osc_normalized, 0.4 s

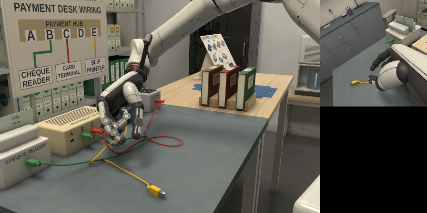R 549 248 955, -75 23 -62, 44 87 -21, 0, tips 22 62 174, 29 99 178, 9 64 89, -14 61 79, -30 59 72. Base. Camera 21 728 1223, 65 -71 -27, -74 -68 0

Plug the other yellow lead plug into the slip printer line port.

[-0.204, 0.131, -0.057, 0.166, -0.241, 0.355, 1.00, 0.000, 0.000, 0.000, 0.000, 0.000, 0.000, 0.000, 0.000, 0.000, 0.000, 0.000, 0.000, 0.000, 0.000, 0.000, 0.000, 0.000, 0.000]
